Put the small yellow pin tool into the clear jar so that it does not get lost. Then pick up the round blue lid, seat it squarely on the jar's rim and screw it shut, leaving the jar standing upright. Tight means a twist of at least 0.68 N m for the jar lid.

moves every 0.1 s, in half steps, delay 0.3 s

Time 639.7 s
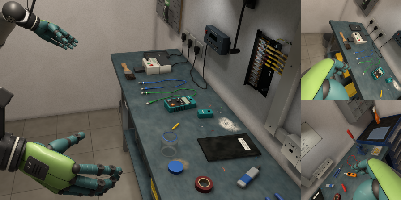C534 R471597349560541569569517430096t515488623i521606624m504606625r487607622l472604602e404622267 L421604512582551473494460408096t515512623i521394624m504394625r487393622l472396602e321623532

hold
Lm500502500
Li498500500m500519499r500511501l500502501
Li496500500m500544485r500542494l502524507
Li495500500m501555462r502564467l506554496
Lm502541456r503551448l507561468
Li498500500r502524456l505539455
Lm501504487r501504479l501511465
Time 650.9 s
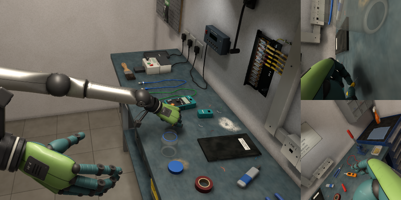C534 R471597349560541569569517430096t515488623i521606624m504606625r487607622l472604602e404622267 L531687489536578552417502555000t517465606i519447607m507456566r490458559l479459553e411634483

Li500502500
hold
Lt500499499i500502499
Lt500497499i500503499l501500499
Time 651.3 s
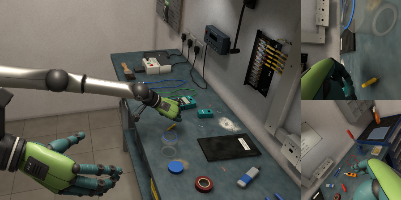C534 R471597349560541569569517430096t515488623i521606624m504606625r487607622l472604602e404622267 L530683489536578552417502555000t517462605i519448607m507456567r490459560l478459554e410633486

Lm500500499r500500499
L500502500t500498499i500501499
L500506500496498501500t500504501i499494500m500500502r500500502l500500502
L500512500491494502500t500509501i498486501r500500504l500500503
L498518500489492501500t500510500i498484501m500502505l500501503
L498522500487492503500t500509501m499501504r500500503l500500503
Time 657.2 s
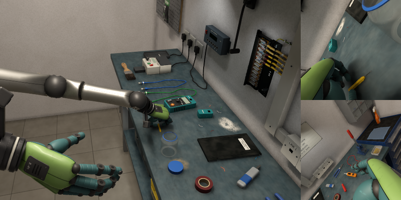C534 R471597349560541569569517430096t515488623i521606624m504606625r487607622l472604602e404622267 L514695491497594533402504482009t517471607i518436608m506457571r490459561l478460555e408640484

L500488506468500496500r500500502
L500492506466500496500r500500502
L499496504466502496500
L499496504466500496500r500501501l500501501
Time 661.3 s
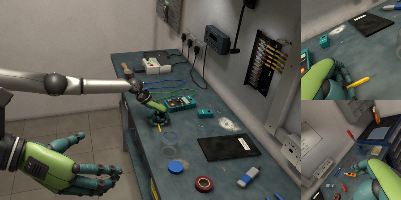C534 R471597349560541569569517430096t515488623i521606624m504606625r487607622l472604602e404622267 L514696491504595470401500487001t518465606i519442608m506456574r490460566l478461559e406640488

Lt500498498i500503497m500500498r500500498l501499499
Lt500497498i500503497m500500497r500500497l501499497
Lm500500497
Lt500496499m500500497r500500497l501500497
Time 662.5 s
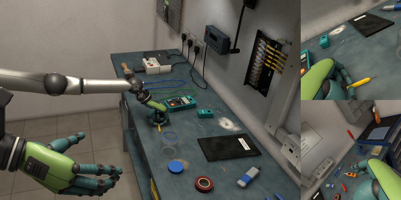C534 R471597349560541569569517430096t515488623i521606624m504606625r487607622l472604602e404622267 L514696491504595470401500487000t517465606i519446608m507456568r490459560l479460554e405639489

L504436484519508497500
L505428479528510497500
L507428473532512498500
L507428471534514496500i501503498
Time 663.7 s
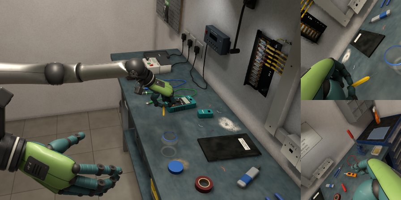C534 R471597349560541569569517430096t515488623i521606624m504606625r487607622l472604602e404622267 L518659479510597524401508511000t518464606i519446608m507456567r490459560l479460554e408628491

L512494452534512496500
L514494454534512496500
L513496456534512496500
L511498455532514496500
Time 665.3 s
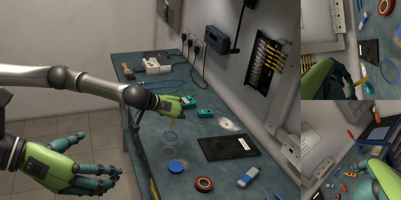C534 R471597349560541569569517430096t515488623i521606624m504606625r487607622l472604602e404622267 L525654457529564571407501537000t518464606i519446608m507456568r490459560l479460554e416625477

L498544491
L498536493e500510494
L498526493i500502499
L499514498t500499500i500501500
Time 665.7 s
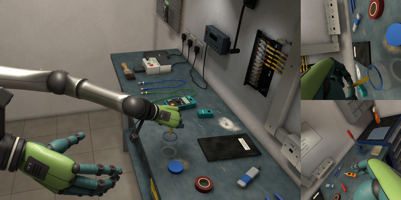C534 R471597349560541569569517430096t515488623i521606624m504606625r487607622l472604602e404622267 L524665455528565571407500537000t518464606i519446608m507456568r490459560l479460554e416631474

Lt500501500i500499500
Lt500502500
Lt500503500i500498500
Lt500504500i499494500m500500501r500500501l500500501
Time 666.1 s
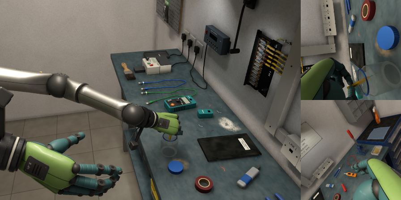C534 R471597349560541569569517430096t515488623i521606624m504606625r487607622l472604602e404622267 L524670454528565571407500537000t518464606i519446609m507456568r490459560l479460554e415632474

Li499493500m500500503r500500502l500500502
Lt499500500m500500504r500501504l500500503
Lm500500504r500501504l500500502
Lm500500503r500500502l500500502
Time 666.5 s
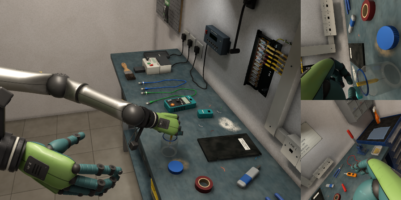C534 R471597349560541569569517430096t515488623i521606624m504606625r487607622l472604602e404622267 L524670454528565571407500537004t518468606i519442608m507456569r490459561l479459555e415632474

Lr500500502
hold
Ll500501501
Lm500500501
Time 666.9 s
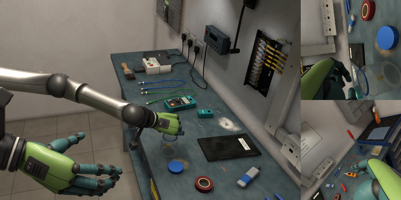C534 R471597349560541569569517430096t515488623i521606624m504606625r487607622l472604602e404622267 L524670454528565571407500537005t517467606i518438608m507456573r490460565l478460557e415632474

hold
R501502502 L500498500l501501501
R509516513500498498500 L500478498
R518534527501494496500 L501456496496498501500
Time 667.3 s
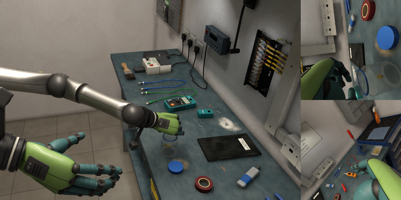C534 R471597349560541569569517430096t515488623i521606624m504606625r487607622l472604602e404622267 L524670454528565571407500537005t517467606i518438608m507456574r490460566l478460559e415632474

R527554542500492494500 L503450480484494504500
R534568554500490492500 L506456460474490506500
R539576559500488490500 L507468448467488506500
R538578561500488490500e507552529 L507478448465488508500
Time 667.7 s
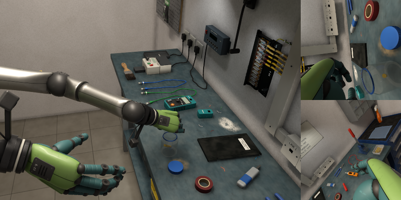C534 R474602353559539571572516432096t515488623i521606624m504606625r487607622l472604602e405627269 L524664453527567569407501536005t517467606i518438608m507456574r490460566l479461560e417629473

R538578561500488490500e509550531 L506484450465488508500
R538578561500488490500e508552535 L506486450465488508500
R536576561500488492500 L508492452465488508500
R536574561500488492500 L506504458465488508500
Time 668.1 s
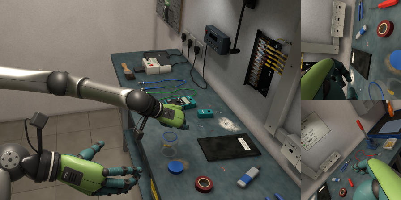C534 R481616365555536575578511438096t515488623i521606624m504606625r487607622l472604602e407635274 L525658443519581556404503528005t517467606i518438608m507456574r490460566l479461560e419625467

R540578562500488490500 L507526465465488508500
R541578560500488490500e505546545 L504548474465488508500
R539576559500488492500e505540545 L503570486467488508500
R536574561500488492500e506542551 L503586497469488507500
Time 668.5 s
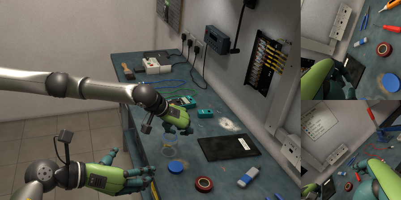C534 R488632379550532580584506446096t515488623i521606624m504606625r487607622l472604602e408647282 L526657432510594534402504518005t517467606i518438608m507456574r490460566l479461560e422622458

R539576559502488490500e504542557 L502584499474490504500e495522497
R539576559502488490500e506540559 L500568500481494503500e498510500
R539576559500490492500e504538565 L501536504489496501500e500502500
R541574560500490492500e504536573
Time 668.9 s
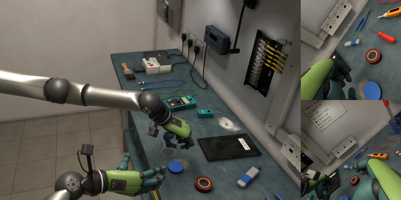C534 R496649393544528585589500454096t515488623i521606624m504606625r487607622l472604602e409656293 L527672428502600510400501508005t517467606i518438608m507456574r490460566l479461560e421626453

R541574558502488490500e503534579 L500502500
R538572555502490492500
R531562547500492494500 L500500500
R526546537500494494500
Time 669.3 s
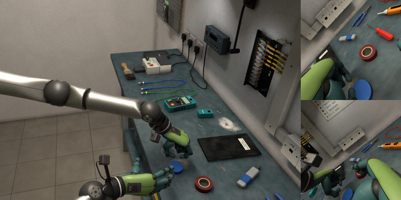C534 R506667408537524590593492464096t515488623i521606624m504606625r487607622l472604602e410667312 L527681428500600500400500505005t517467606i518438608m507456574r490460566l479461560e421628453

R516524518
R505508505500500500500
hold
hold
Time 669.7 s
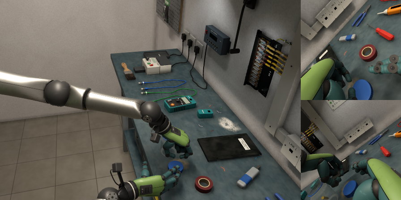C534 R511679419532522592595488470096t515488623i521606624m504606625r487607622l472604602e410671326 L527681428500600500400500505005t517467606i518438608m507456574r490460566l479461560e421628453

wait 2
Lt500501501i499499501
Lt501507508i499492509m499500509
Lt501518516i500476517m498489532
Lt499536516i503464514m497462546
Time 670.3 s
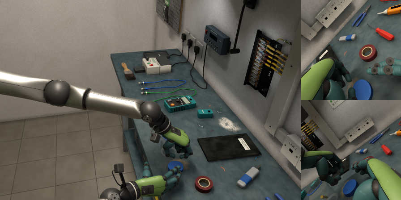C534 R512679419532522592595488470096t515488623i521606624m504606625r487607622l472604602e410671325 L527681428500600500400500505005t517467606i518438609m507456574r490460566l479461560e421628453

Lt498536509i504467506m500442539
Lt498526501i506481500m502455519
Lt498512498i504492499m502474503
Lt499504499m501488500
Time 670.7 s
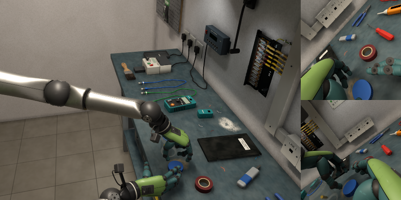C534 R512679419532522592595488470096t515488623i521606624m504606625r487607622l472604602e410671325 L527681428500600500400500505058t517494624i519407626m504435616r490460566l479461560e421628453

Lm500493500
L500506500t500495501i500505501m500507500
L498518500t500489501i500511501m500511499
L499528498t500486501i500514501m500511500e500502498
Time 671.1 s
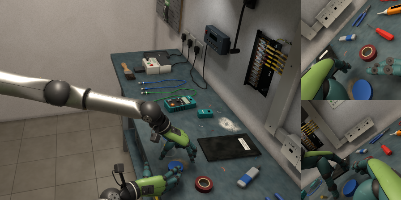C534 R512679419532522592595488470096t515488623i521606624m504606625r487607622l472604602e410671325 L527681428500600500400500505096t515512623i524395624m506395626r490460566l479461560e421628453

L499536498i500509500m501500500e501498494
L500534500t500490501m500506500r500500499l500500499e500500490
L500530500t500498500i501500500m500502500r499500500l500499500e499504487
L500520502t500498500i500502500m500505500e500502492
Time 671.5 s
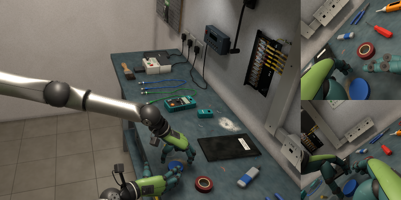C534 R512679419532522592595488470096t515488623i521606624m504606625r487607622l472604602e410671325 L526686427500600500400500505078t515500624i523407626m506406625r490460566l479461560e421628453

Lt500493500i500504500m500503500
Lt501477498i499512500m500511499r500500497l500500498
Lt500499500i500501500m500501500r501500500l500501500
Li501500500m500502500
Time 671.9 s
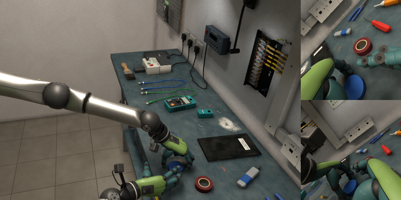C534 R512679419532522592595488470096t515488623i521606624m504606625r487607622l472604602e410671325 L526691428500600500400500505070t515495625i524410626m506409625r490460566l479460560e421628450

Lt499510500i500499500r500500502
Lt500504500m500501500
hold
Lt500496500i500504500m500505500
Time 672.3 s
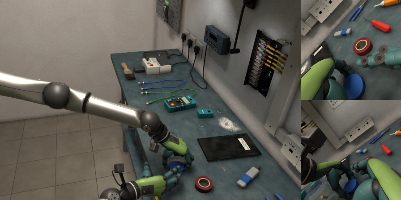C534 R512679419532522592595488470096t515488623i521606624m504606625r487607622l472604602e410671325 L526691428500600500400500505062t515491625i524414626m506414625r490460566l478461559e421628450

hold
Li500504500m500505500
Lt500496500i500505500m500505500
Lt500496500m500505500
Lt500501500i500505500m500502500
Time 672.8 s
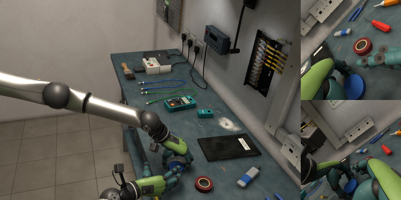C534 R512679419532522592595488470096t515488623i521606624m504606625r487607622l472604602e410671325 L526691428500600500400500505056t515489625i524417626m506419625r490460566l478461560e421628450

Lt500494499i500503499m500503499
Lt501476496i499510498m500510497r500500498l501499498
Lt503460490i499516497m500517495r500500497
Lt504457487i498520496m499519494l501500497
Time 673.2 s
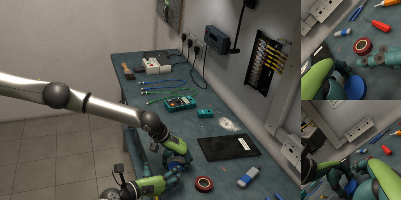C534 R512679419532522592595488470096t515488623i521606624m504606625r487607622l472604602e410671325 L526691428500600500400500505053t515490625i524421626m506422625r490460566l478461560e421628450

Lt504457486i498523495m499522493r500500497l501500497
Lr500500497
Lr500500497l500500498
Lr500500497l500500498
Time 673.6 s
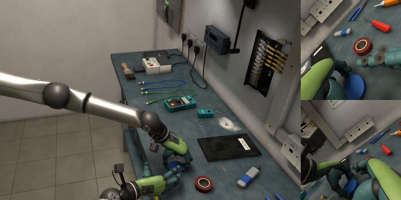C534 R512679419532522592595488470096t515488623i521606624m504606625r487607622l472604602e410671325 L526691428500600500400500505049t515485624i524421625m506422625r490460563l479461556e421628450

hold
L500496500r500499497l500499498
L500488500
L500470500498498500500
L500450500498496500500r500499499l500499499e505478530
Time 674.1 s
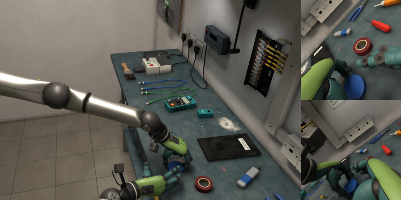C534 R512679419532522592595488470096t515488623i521606624m504606625r487607622l472604602e410671325 L526691428500600500400500505048t515485624i524421625m506423625r490460559l479461554e421628451

L500430502500488500500
L498416500500476500500
L496426499500474500500r499499499l500499499
Re489510510 L498462500500486502500
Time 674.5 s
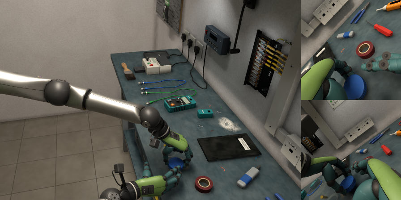C534 R512679419532522592595488470096t515488623i521606624m504606625r487607622l472604602e410671325 L526683427501600500400501502048t515485624i524421625m506423625r490459557l478459552e421624456

Re483516518 L500492500500496502500
Re483516520 Lr500499499
Re485514519
Re485514519
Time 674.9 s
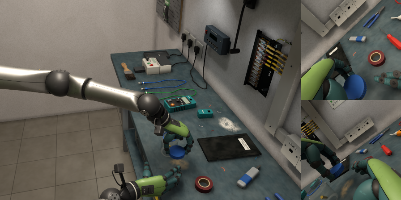C534 R512679419532522592595488470096t515488623i521606624m504606625r487607622l472604602e408673327 L526671427500600499401500488048t515485624i524421625m506423625r490458556l478458551e422620458

Re485512519
R500500500e487512519
Re484512521
Re484512521
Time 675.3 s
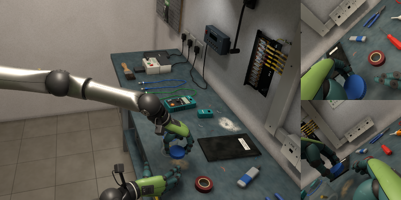C534 R512679419532522592595488470096t515488623i521606624m504606625r487607622l472604602e406675330 L526671427500600499401500488048t515485624i524421625m506423625r490457556l478458551e422620458

R500502500e486510523
Re483510525
Re483510529
Re482510532
